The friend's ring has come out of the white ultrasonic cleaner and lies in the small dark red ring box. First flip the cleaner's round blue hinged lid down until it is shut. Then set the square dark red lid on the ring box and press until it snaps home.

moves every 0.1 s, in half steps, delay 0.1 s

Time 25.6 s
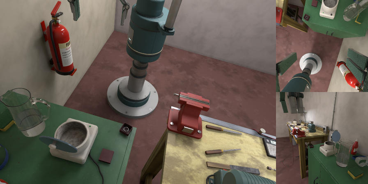C548 R478587418502599487400502499164e539435550

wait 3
R497504478498492502460
R491506453497482507460
R485510427497474508460
R484510415496470511460
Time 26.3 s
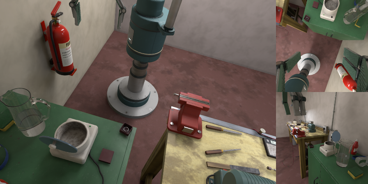C548 R477588412500599486400499492134e537435547

R484512405496466511460
R484510405494464511460
R482512402492464511479
R482510406492466513500
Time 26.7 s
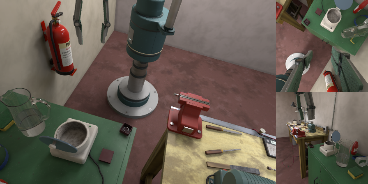C548 R473591390496598483407490464060e529438526

R482510404492466513500
R484512403492464511500
R482512404492464511500
R482512404492466513500
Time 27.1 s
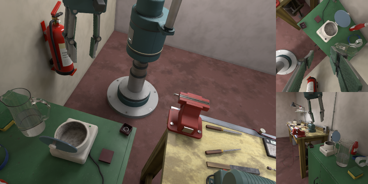C548 R469593371493597478419482444060e525441515

R482510404492466513500
R482512404492464511500
R482512406492464511500
R482512404492464513500
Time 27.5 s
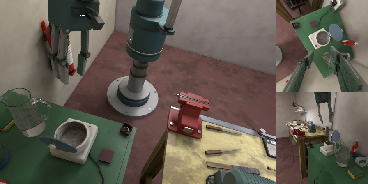C548 R465596350491596473439473425060e520446500

R484510403492464513500
R484510405492466511500
R484510419492468511500
R487512437491472509500
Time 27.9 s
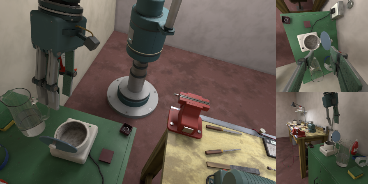C548 R462599329491594467464466413060e516454485

R494518460493482507500
R495524479495490505500
R499516492
R498506498
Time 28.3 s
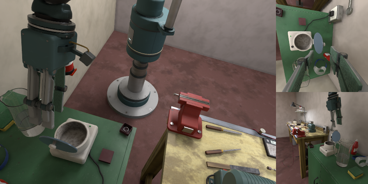C548 R460603319491593463480462410060e513458478

hold
hold
R502516486502500500500
R504534471
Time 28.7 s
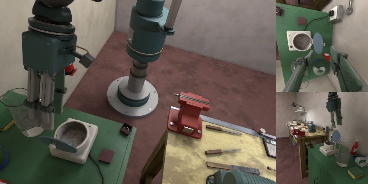C548 R460604318491592462480461410060e513459478

R504550459504500497500
R504552461504498497500
R504560469504498499500
R504556483502500500500
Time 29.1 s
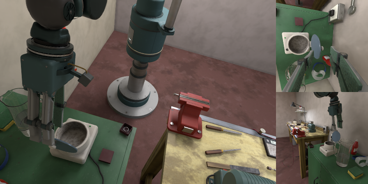C548 R461616309493593465481464409060e510468465

R503552495
R503548506
R504532514
R503516520
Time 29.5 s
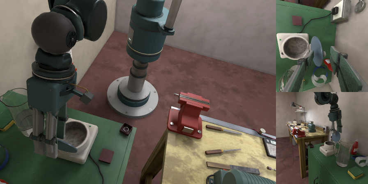C548 R461626309493593465481464409060e509471462

R507500535498500500500
R509492547496500501500
R512494557494500501500
R513500561492500501500
